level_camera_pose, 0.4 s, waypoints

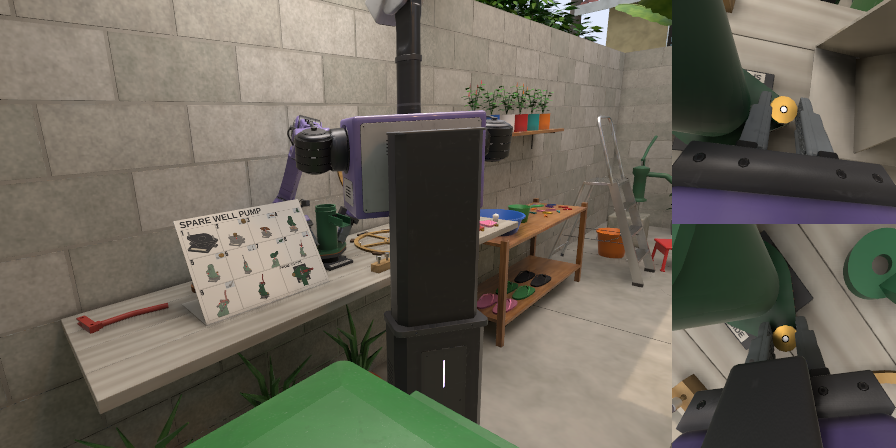R -1 398 1446, -43 90 -11, -24 0 97, 27. L -111 398 1350, 48 69 -54, -75 0 -67, 29. Base. Camera 1282, -1 23 97, 100 5 0
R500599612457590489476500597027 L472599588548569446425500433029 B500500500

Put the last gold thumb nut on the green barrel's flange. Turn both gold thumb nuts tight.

R500600612461590480454500589039 L472600587560569458443500418039
